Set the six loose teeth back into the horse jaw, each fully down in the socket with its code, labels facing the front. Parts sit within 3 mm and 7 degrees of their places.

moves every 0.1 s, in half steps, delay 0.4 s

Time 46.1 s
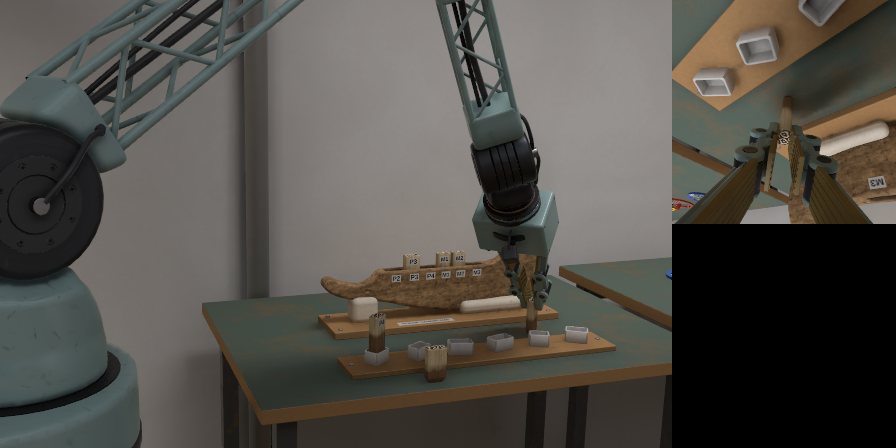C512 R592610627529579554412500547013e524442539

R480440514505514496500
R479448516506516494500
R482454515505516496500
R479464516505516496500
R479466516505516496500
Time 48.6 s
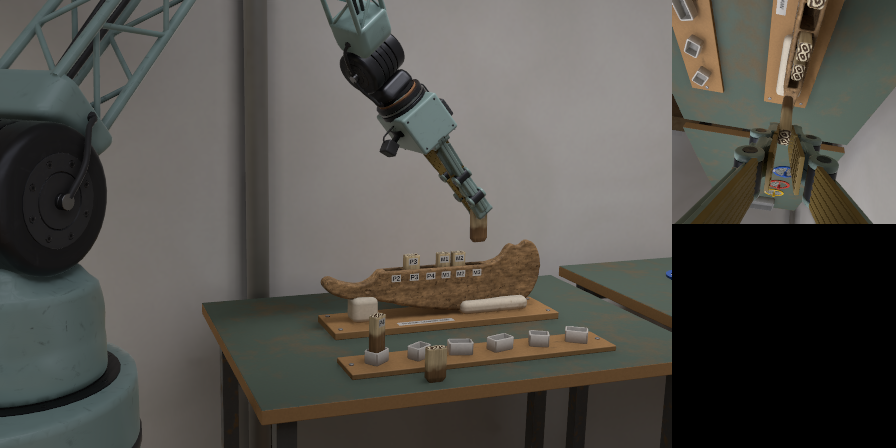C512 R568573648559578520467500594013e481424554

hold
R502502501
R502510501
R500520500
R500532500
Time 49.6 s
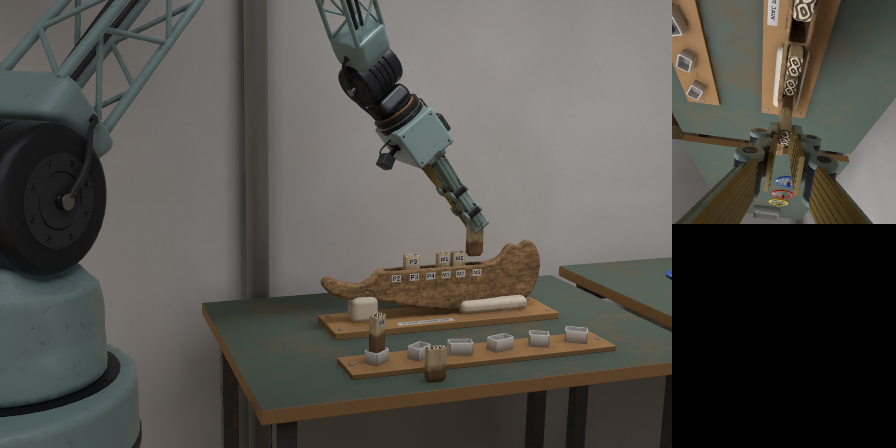C512 R568581649559579519470500595013e482429558

R500536500
R500526500500500500526
R500512500
hold
hold
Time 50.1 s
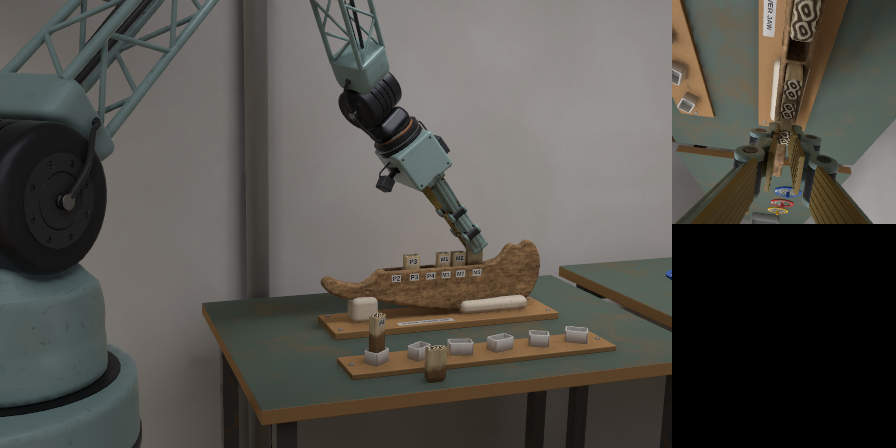C512 R568591649559579519470500595013e483435562

hold
hold
hold
hold
hold
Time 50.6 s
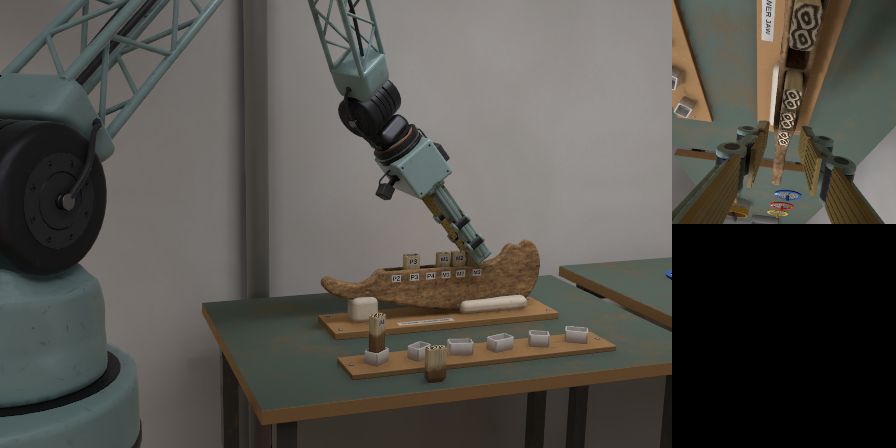C512 R568593649559579519470500595040e484437564

R495492497
R489480496
R480460491
R471444483500498500500
R458434469499494502500
R448432454499492502500
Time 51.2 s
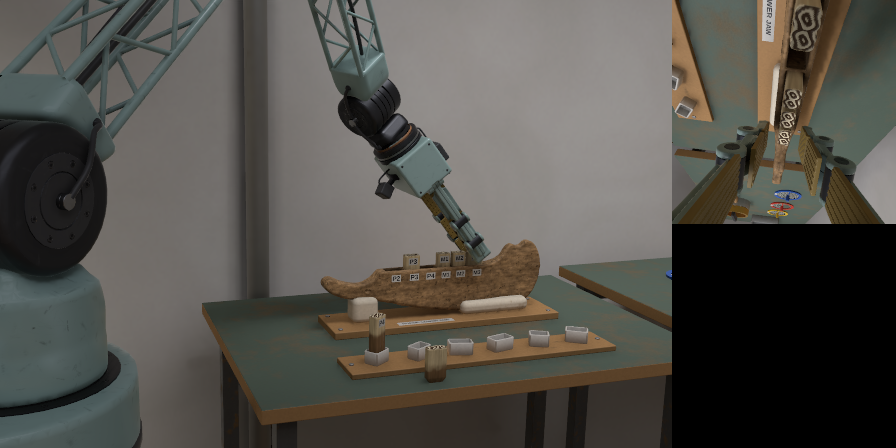C512 R567593649559579519470500595040e484437564

R441442438498488503500
R437456426497484505500
R437476417497482505500
R439492414495480504500
R447504416495482504500
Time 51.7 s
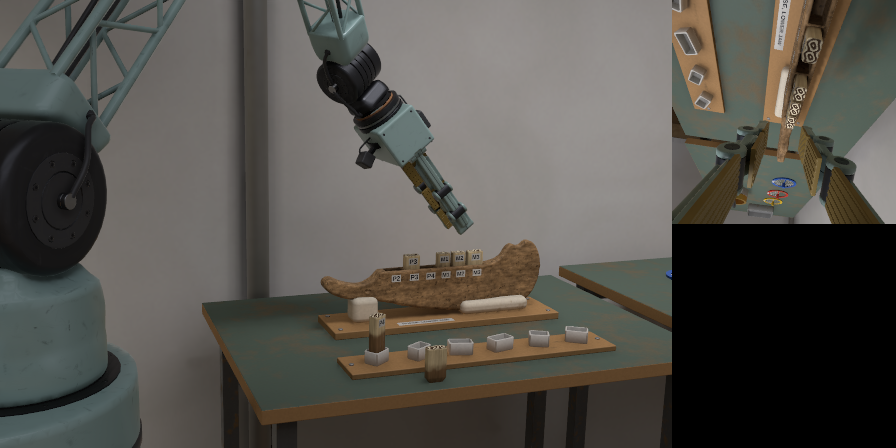C512 R558578642558578522465499594040e476422553

R454512420495484504500
R460520426495484504500
R462524429495484504500
R465526433494484506500
R468528435495484504500
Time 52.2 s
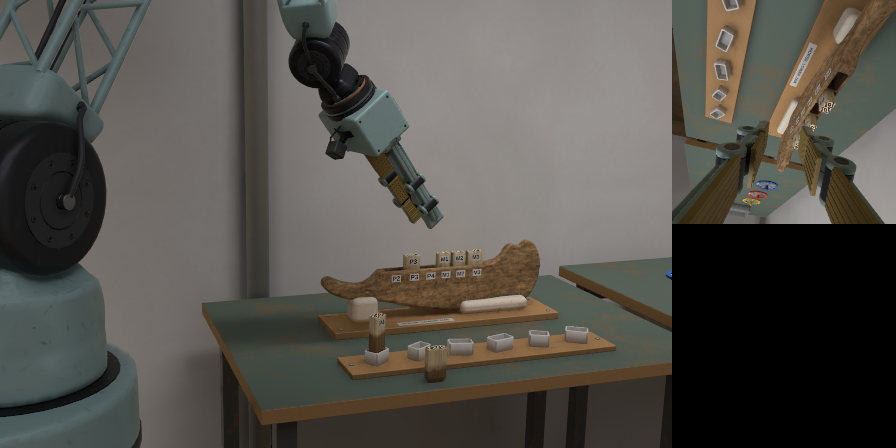C512 R539571619551580532448499585040e469405536

R468528435495484504500
R467530437495484504500
R468536432495484504500
R466544427495482504500
R466544431495482504500
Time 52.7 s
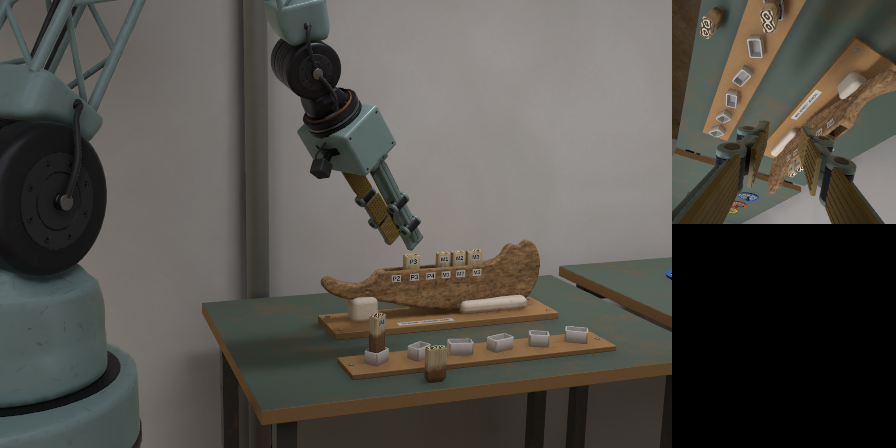C512 R529577601544581538434500575040e470400527

R471540439498484503500
R479534457498488503500
R487526474496492502500
R493514489496496502500
R499504497
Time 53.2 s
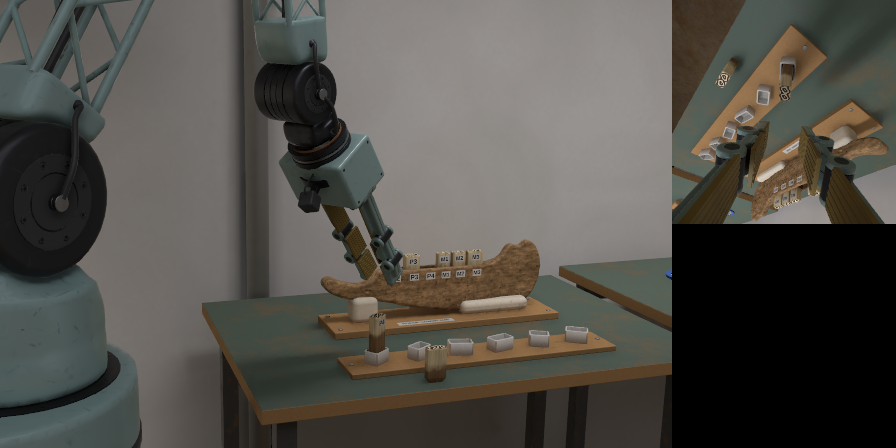C512 R520587582536583543423500563040e476401525

hold
hold
hold
hold
R502506501
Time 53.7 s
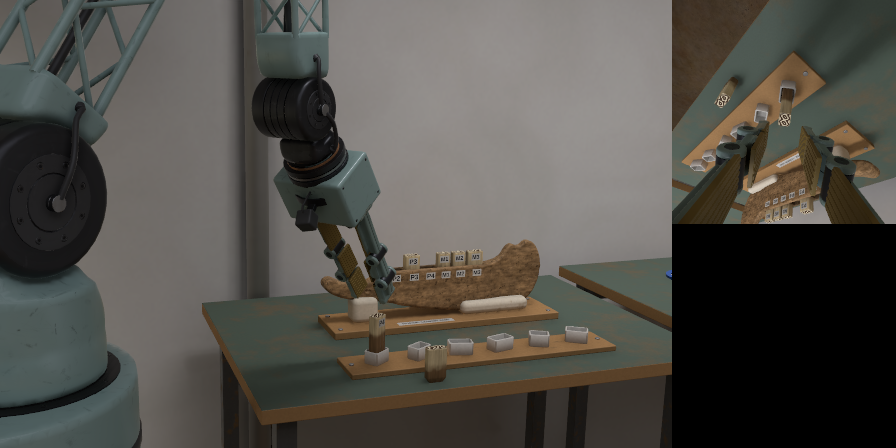C512 R517592577532584544419500559040e481404527

R505514503
R507526508
R508534510
R507536511
R507532508
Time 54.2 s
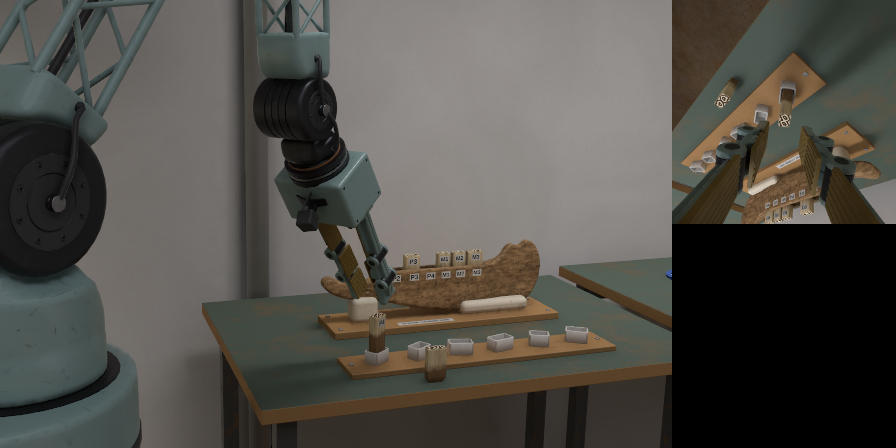C512 R517592577532584544419500559040e481404527

R503522506
R502514504
R502506501
hold
R500500500
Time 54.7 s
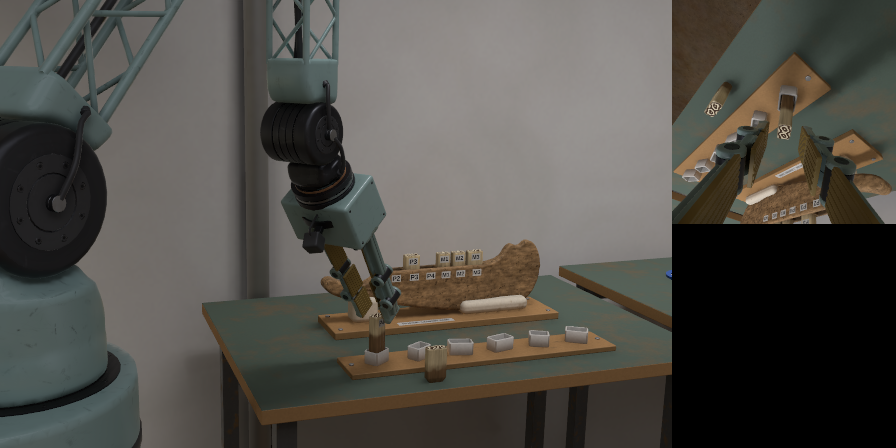C512 R519601580532584543419500559040e487412535

R500500500500500500460
hold
hold
hold
hold
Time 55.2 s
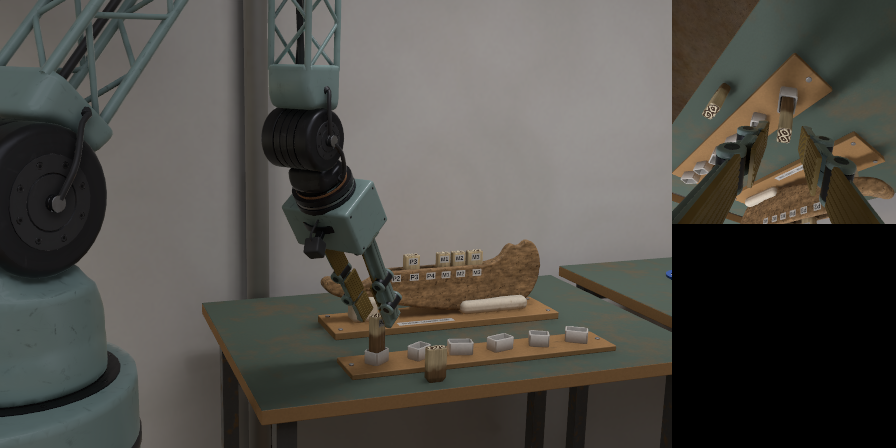C512 R520602580532584544419500559040e488413537

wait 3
R500490500
R500476500
R501456503
R505438512500502500500
R514426531500510500500
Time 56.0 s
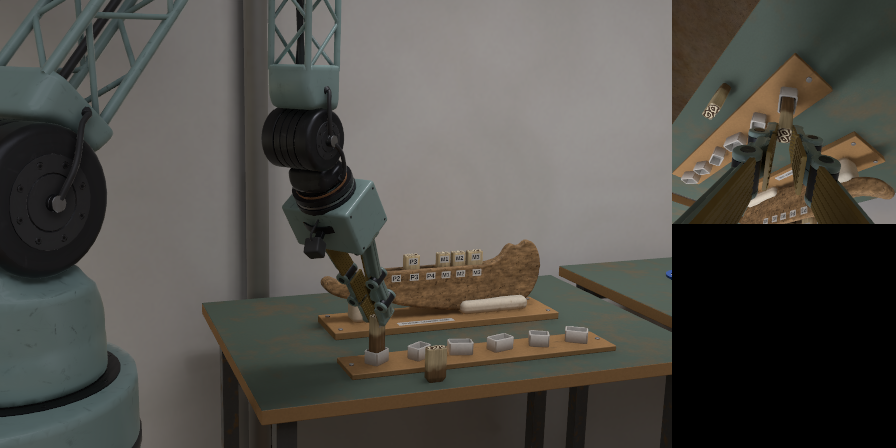C512 R520602580532584544419500559016e488413537

R523424553500516500500
R523442560498518499500
R522460557501516498500
R522470554502516497500
R520476549502514497500
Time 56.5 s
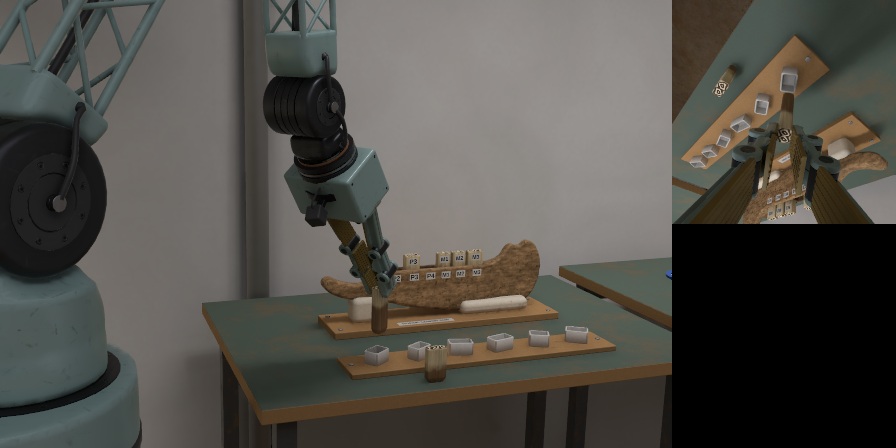C512 R521589583533584543421500562016e479403526

R517480547501514498500
R519482546503514499500
R519484546501514498500
R519484546501514498500
R519486551501514498500
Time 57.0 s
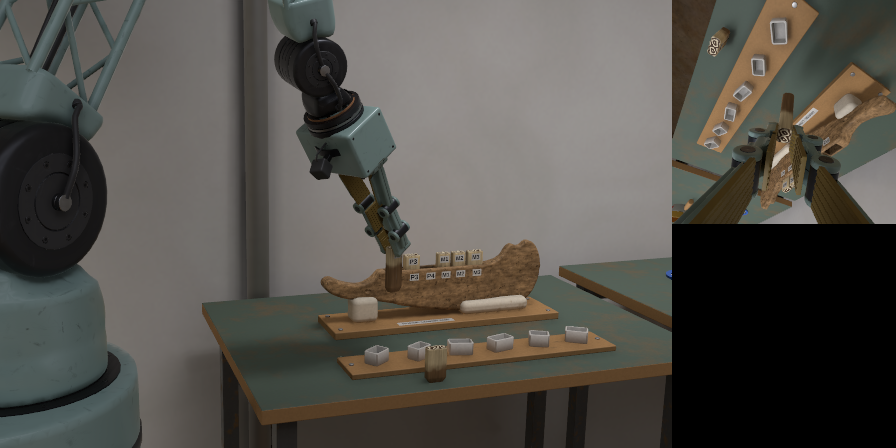C512 R527578599539585536432501573016e470399525

R521484552501514498500
R523486555503516499500
R524488558504516498500
R528488567502518497500
R532488576501522498500
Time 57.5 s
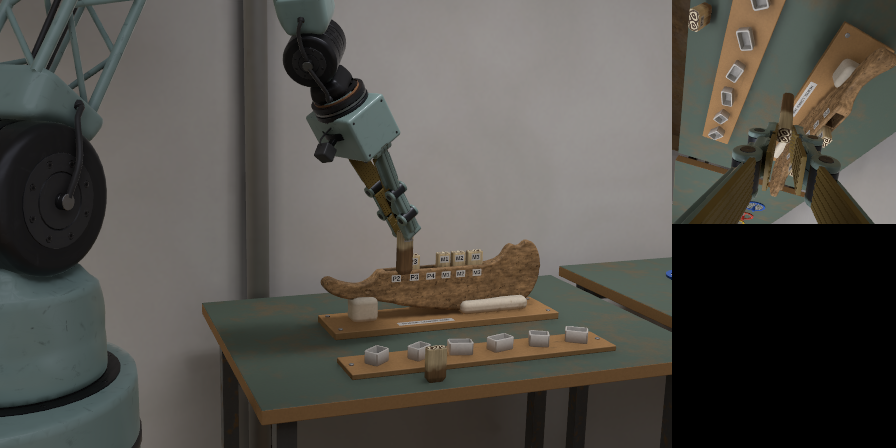C512 R532574610543585531441501581016e468401531

R531492578501522498500
R529496570502520497500
R523496553505514496500
R517502535505508496500
R509502517504504498500
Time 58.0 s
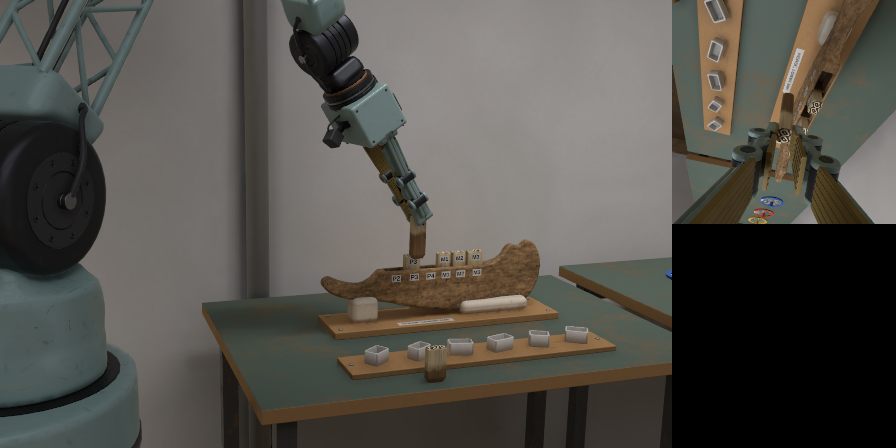C512 R540571629548585522458501591016e468409541

hold
hold
hold
hold
hold
